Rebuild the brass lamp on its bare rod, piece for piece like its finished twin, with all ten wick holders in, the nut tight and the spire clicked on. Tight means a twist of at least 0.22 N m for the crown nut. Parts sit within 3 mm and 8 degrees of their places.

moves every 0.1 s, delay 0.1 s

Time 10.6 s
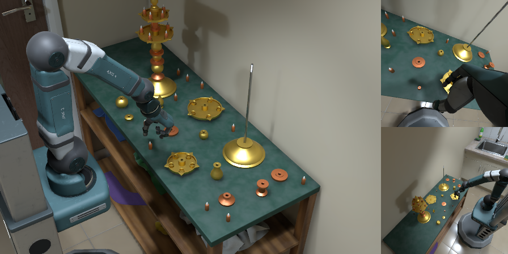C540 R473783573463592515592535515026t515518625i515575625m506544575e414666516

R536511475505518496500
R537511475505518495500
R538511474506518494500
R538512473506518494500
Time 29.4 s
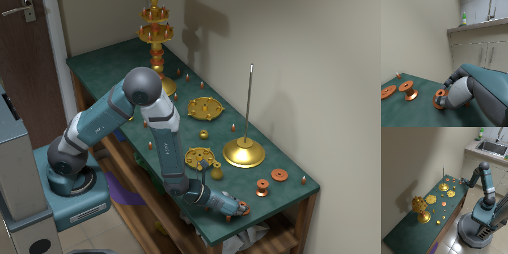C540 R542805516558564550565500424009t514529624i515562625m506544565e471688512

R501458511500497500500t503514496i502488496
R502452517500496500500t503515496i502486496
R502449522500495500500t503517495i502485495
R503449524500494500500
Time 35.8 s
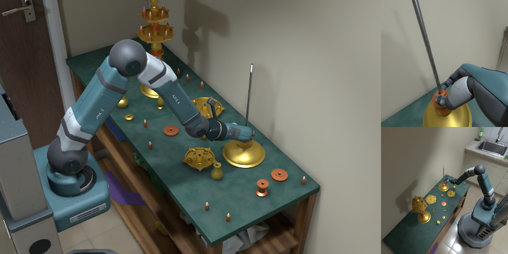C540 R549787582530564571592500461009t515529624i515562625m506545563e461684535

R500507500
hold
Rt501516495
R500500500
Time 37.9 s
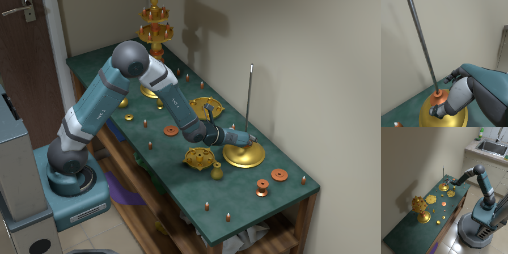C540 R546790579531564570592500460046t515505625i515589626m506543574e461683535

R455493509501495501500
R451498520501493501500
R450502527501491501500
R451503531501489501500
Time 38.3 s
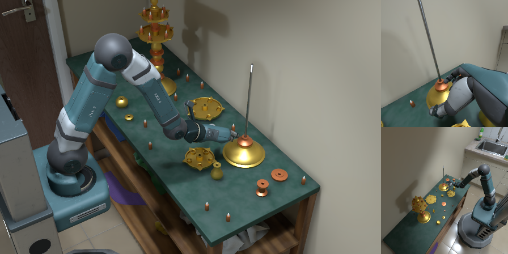C540 R531787580527564572593501464046t515505625i515589626m506543574e451677533

R452503534501488501500
R452503536501488502500
R453503538501487501500
R453504539501486501500
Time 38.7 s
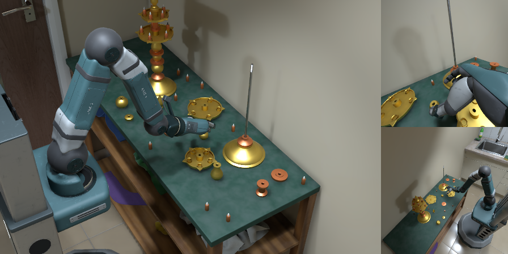C540 R508788594513563576598503480046t515505625i515589626m506543574e444675537

R453504539501486500500
R453504538502486500500
R453504537502486500500
R452504537502486501500
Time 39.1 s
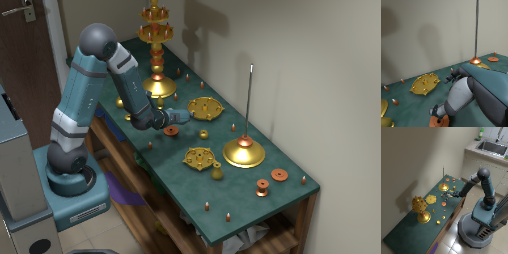C540 R489789609498562578600503500046t515505625i515589626m506543574e440676544

R450504536503486501500
R450503535503486500500
R449504534503486500500
R449504534504486500500
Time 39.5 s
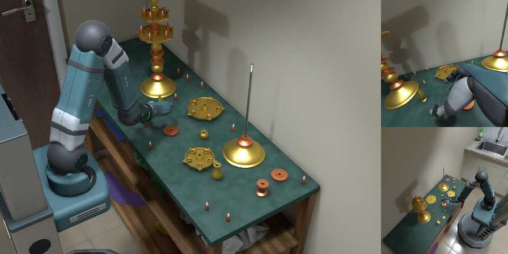C540 R469791623483560578598503519046t515505625i515589626m506543574e436677551

R448504533504486500500
R448505532504487500500
R450506530504487501500
R453508529503489501500
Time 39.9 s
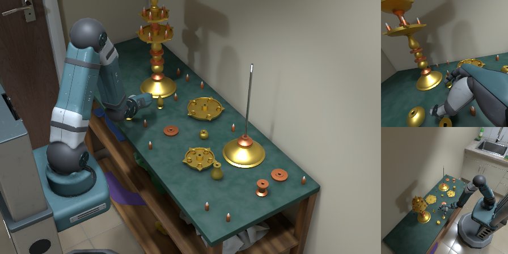C540 R449792636469556577593501537046t515505625i515589626m506543574e430681560

R464510524503491501500
R476512517502494500500
R488509509
R495503504
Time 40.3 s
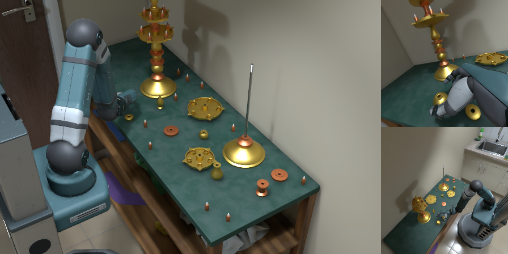C540 R435796645460553574588500548046t515505625i515589626m506543574e426686569

hold
hold
R502506504
R504512508
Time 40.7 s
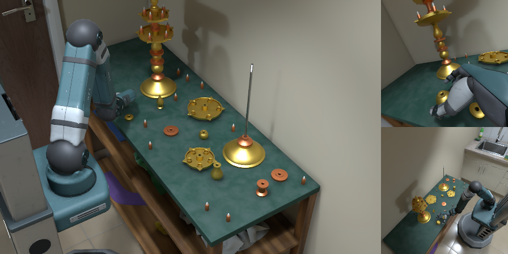C540 R433797646458553574587500549046t515505625i515589626m506543574e425687570

R504519508
R503521506
R502518503
R502513501
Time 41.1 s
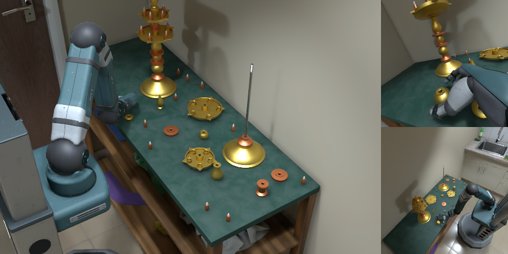C540 R434804649459553574587500549046t515505625i515589626m506543574e427693576

R501506500
hold
hold
Rt500504500i500496500
Rt500510500i500490500
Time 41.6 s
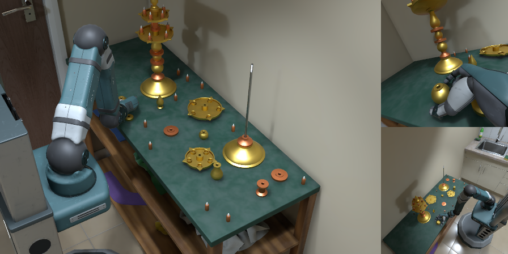C540 R434808650459553574587500549046t515505625i515589626m506543574e428696579

Rt500510500i500490500
Rt500509500i500490500
Rt500509500i500488500
Rt500499500i500494500
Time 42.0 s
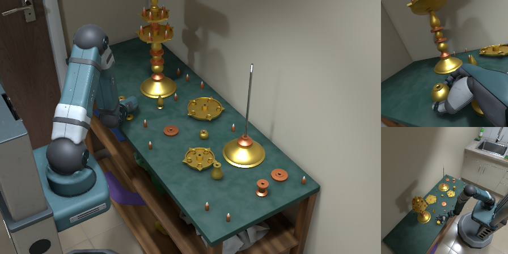C540 R434808650459553574587500549031t515515625i515578626m506543574e428696579

Rt500502499i500494499
Rt501514497i502484496m500500497
Rt502526494i503475493
Rt502529493i503474492m500500497
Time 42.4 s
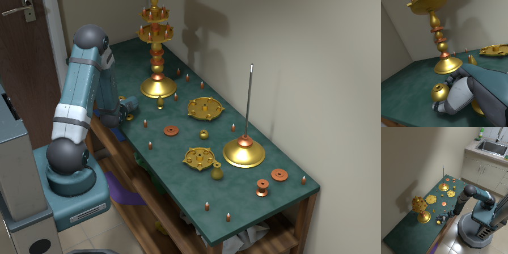C540 R434808650459553574587500549028t515515624i515574625m506544573e428696579

Rt502531492i503471491m500500497
Ri504471491m500500497
Rm500500497
R501494499m500500497
R502486499500501501500
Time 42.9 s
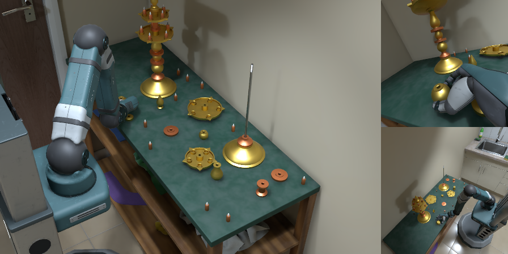C540 R434808650459553574587500549027t515517624i515574625m507544569e428696579

R506475497t505529493m500500497
R512467492500503500500
R521463486500505500500t507529493m500500497
R529462482500507500500
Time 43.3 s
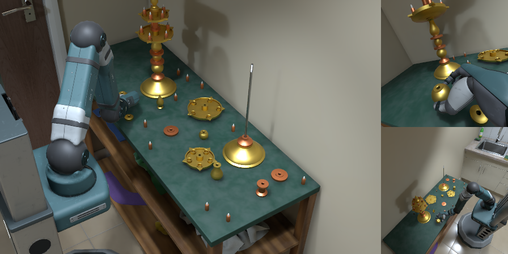C540 R437799648460553575588500547027t513517624i516574625m507544565e427689571

R534463479500508500500
R536465477500509500500m500501499
R537466477501510500500
R538466477501510500500
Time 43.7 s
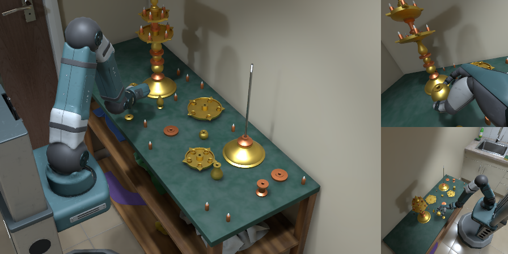C540 R450784640469553579593500536027t514517624i516574625m507544563e428677555

R538466477500510500500
R538466477500510499500
R539466476500510499500
R539467476500510500500
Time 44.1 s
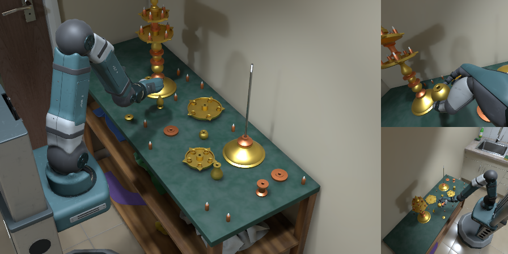C540 R466770631481553583597500523027t514517624i516574625m507545563e426670538

R539466476500511500500
R539466476500511500500t506530492
R540466476500510500500
R540466477500510499500
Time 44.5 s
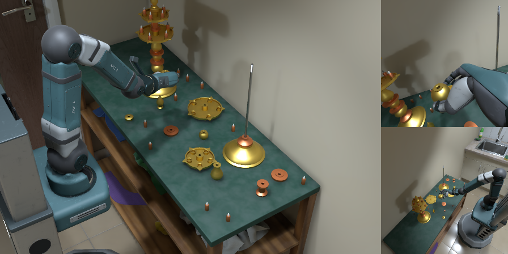C540 R482756621493553585600500508027t514517624i516574625m507545563e420667524

R540467477500510499500
R540467476500510500500
R540466475500510500500
R540466475500510500500
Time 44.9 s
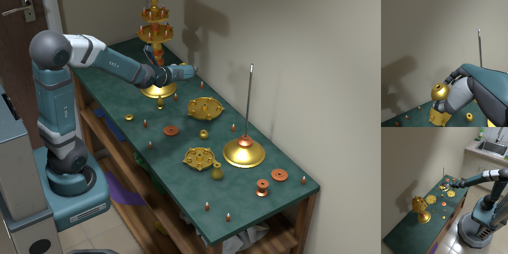C540 R498743612505553585600500493027t515517624i516574625m507545563e415666517

R540466475500510500500
R540467476500510500500
R540467476500509499500
R540467475500509499500
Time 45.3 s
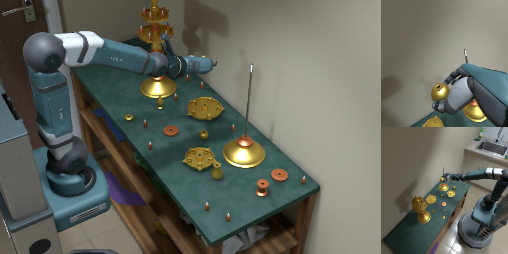C540 R514730602517553583598501480027t515517624i516574625m507545563e413666515

R540467475500509499500
R540468475500509500500
R540470475500509500500
R539472476501508499500
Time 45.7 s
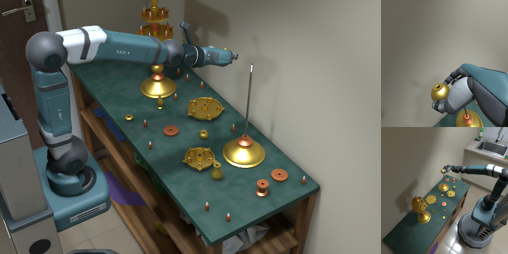C540 R531716592527554580595500468027t516517624i516574625m507545563e415666516

R534478478500507499500
R528486482500506499500
R520496487
R512503491500502500500
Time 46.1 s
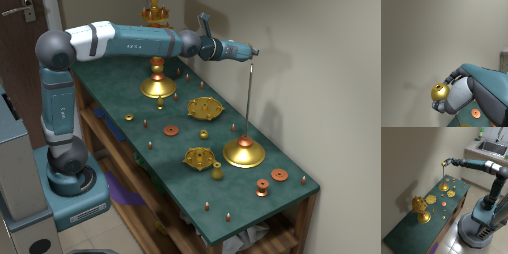C540 R545708584535553577591500459027t516517624i516574625m507545563e420667518

R506504494500502500500
R502502497
hold
R500499499
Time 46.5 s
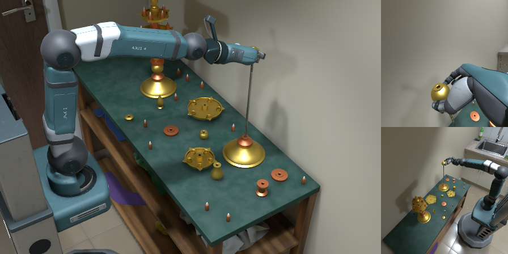C540 R548709581537553576590500456027t516517624i516574625m507545563e422667519

hold
hold
hold
R500500500
R500501500
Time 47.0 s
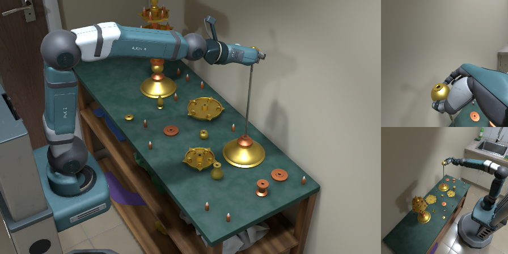C540 R549709581537553576590500456027t516517624i516574625m507545563e422667519

R500503501
R499503501
R499504500
R499504500
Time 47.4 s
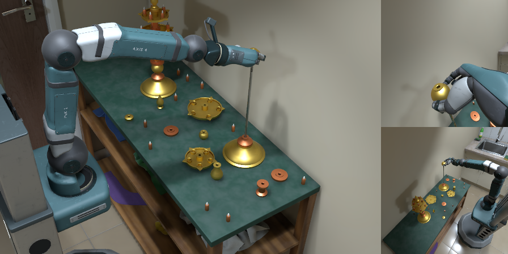C540 R549711581537553576590500456027t516517624i516574625m507545563e423667519

R500504500
R500504500
R500504499
R499504499
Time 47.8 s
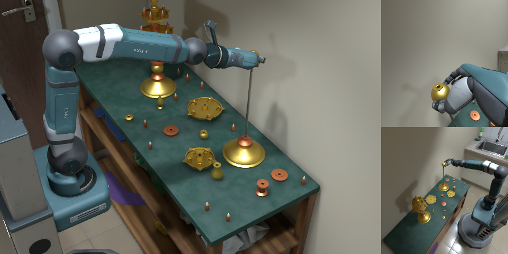C540 R549713581537553576590500456027t516517624i516574625m507545563e423667520

R499504500
R499504500
R500503500500500500500
hold
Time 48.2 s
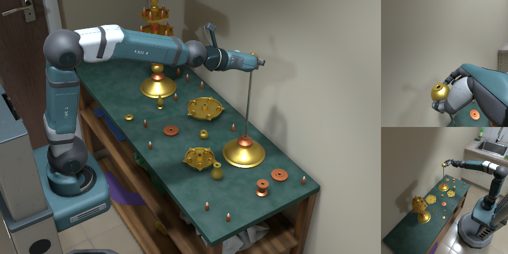C540 R549715581537553576590500456027t516517624i516574625m507545563e424667520

hold
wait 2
R499507500
R499517500t506529493
R500528500
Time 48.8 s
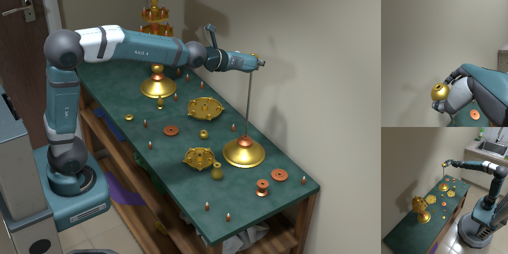C540 R549716581537553576590500456027t516517624i516574625m507545563e424667520

R499536499
R499542499
R499544500
R499545500t503529492
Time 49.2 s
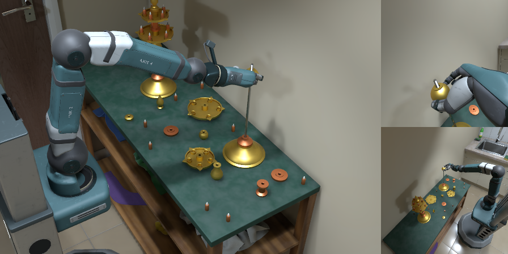C540 R549731581537553576590500456027t518517624i516574625m507545563e429668522

R499545500
R499545500
R499545500
R500545500
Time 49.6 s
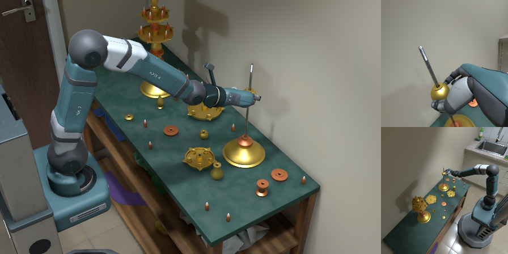C540 R549751581537553576590500456027t517517624i516574625m507545563e439671526

R499545500
R499545499
R499544499t503529493
R500541500
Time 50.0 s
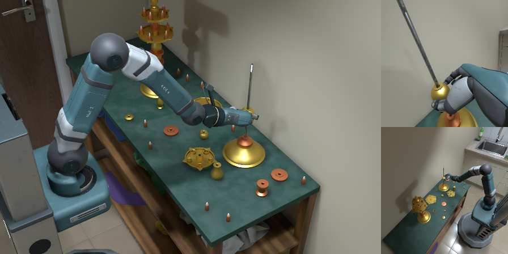C540 R549770581537553576590500456027t517517624i516574625m507545563e451677531

R499536500
R499526499
R499516499
R499507499
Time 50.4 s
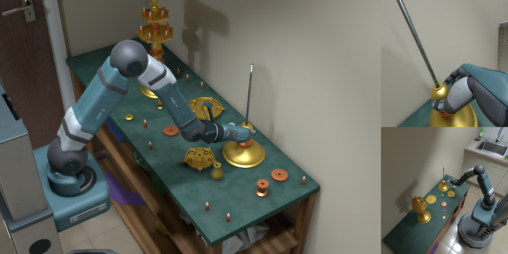C540 R549785581537553576590500456027t517517624i516574625m507545563e462684535

hold
hold
hold
R500499500t501515498i501485497
Rt500501500i500500501
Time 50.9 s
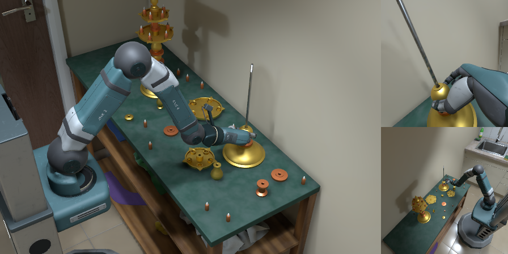C540 R549788581537553576590500456027t517517624i516574625m507545563e463685536

Rt500498500i500502500
Rt501497500i501504500
Rt500491499i500510499m500499503
Rt500484499i500518499m500500506
Rt499488500i499513500m500500506
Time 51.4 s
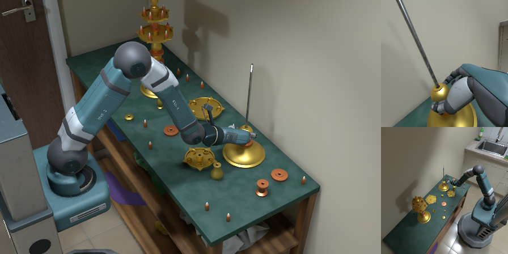C540 R549787581537553576590500456032t516514625i516577626m507545563e463685536

Rt499494500i499506500m500500506
Rm500500505
Rm500499504
R497496494500501500500t500501500m500500503
